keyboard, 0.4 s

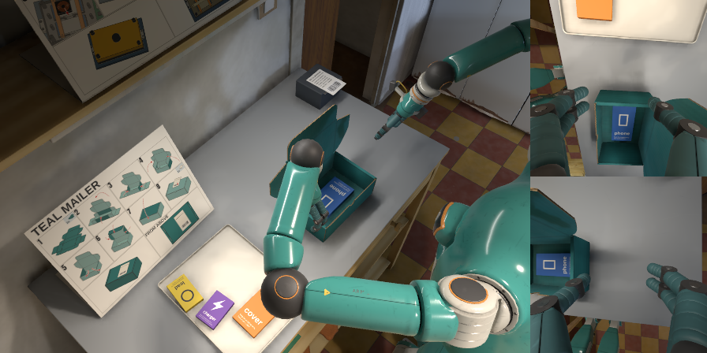R 347 1025 952, -38 92 9, 62 18 76, 79, tips 0 -49 145, 12 47 147, -12 47 147. L 81 1018 652, 0 100 1, -73 -1 68, 83, tips 0 51 146, 12 -50 146, -12 -50 147. Base. Camera 2008, -1 80 60, 100 1 0

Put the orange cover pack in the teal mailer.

L> a55 f6 s103 z3 thumb 0 2 0 index 0 -2 0 middle 0 -1 0
